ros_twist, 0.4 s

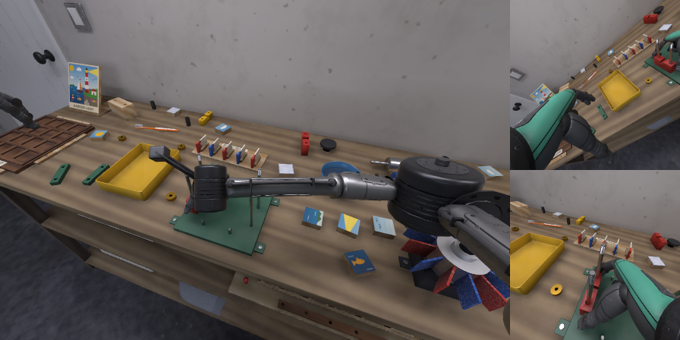R 507 80 50, 22 45 -87, 90 -44 0, 96, tips 15 -8 124, 24 103 125, 6 103 125, -10 41 63, -22 40 56. L 500 405 240, -1 0 -100, -90 43 1, 96, tips 15 12 123, 23 -106 124, 6 -106 125, -10 -40 66, -21 -39 60. Base. Head -7 36. Camera 137 -10 452, 73 -10 -67, -12 -99 1

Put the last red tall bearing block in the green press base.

right_twist: {linear: {x: 0.000, y: 0.001, z: 0.014}, angular: {x: 0.00, y: 0.00, z: 0.00}}
right_gripper: {position: 0.096}
right_thumb: {thumb_x: 0.000, thumb_y: 0.000, thumb_z: 0.000}
right_index: {index_x: 0.000, index_y: 0.000, index_z: 0.000}
right_middle: {middle_x: 0.000, middle_y: 0.000, middle_z: 0.000}
right_ring: {ring_x: 0.000, ring_y: 0.001, ring_z: 0.003}
right_little: {little_x: 0.002, little_y: -0.001, little_z: 0.009}
left_twist: {linear: {x: 0.000, y: 0.000, z: 0.000}, angular: {x: 0.00, y: 0.00, z: 0.00}}
left_gripper: {position: 0.096}
left_thumb: {thumb_x: 0.000, thumb_y: 0.000, thumb_z: 0.000}
left_index: {index_x: 0.000, index_y: 0.000, index_z: 0.000}
left_middle: {middle_x: 0.000, middle_y: 0.000, middle_z: 0.000}
left_ring: {ring_x: 0.000, ring_y: 0.000, ring_z: 0.000}
left_little: {little_x: 0.000, little_y: 0.000, little_z: 0.000}
cmd_vel: {linear: {x: 0.000, y: 0.000}, angular: {z: 0.000}}
head: {pan: 0.00, tilt: 0.00}
